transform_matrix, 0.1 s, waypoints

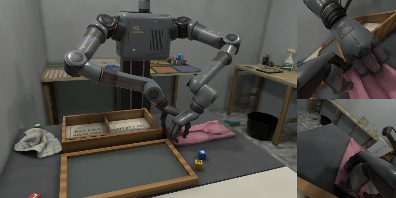R 409 35 33, -1 -2 -100, 9 100 -2, 35, tips 17 21 123, 26 73 124, 6 72 125, -15 72 121. L 502 39 37, 0 -1 -100, 0 100 -1, 35, tips 17 -21 124, 26 -72 125, 6 -73 125, -15 -73 121. Base. Camera 1278 -391 541, -88 31 -36, 32 95 4
right matrix: -0.996 0.086 -0.005 0.409 0.086 0.996 -0.016 0.035 0.004 -0.017 -1.000 0.033; gripper: 0.035; thumb: 0.017 0.021 0.123; index: 0.026 0.073 0.124; middle: 0.006 0.072 0.125; ring: -0.015 0.072 0.121
left matrix: -1.000 0.002 0.001 0.502 0.002 1.000 -0.009 0.039 -0.001 -0.009 -1.000 0.037; gripper: 0.035; thumb: 0.017 -0.021 0.124; index: 0.026 -0.072 0.125; middle: 0.006 -0.073 0.125; ring: -0.015 -0.073 0.121
base: 0.000 0.000 0.000

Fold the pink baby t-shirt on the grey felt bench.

right matrix: -0.996 0.084 -0.002 0.408 0.084 0.996 -0.007 0.034 0.002 -0.007 -1.000 0.018; middle: 0.006 0.072 0.124
left matrix: -1.000 -0.006 0.004 0.502 -0.006 1.000 -0.010 0.039 -0.004 -0.010 -1.000 0.022; index: 0.026 -0.071 0.125
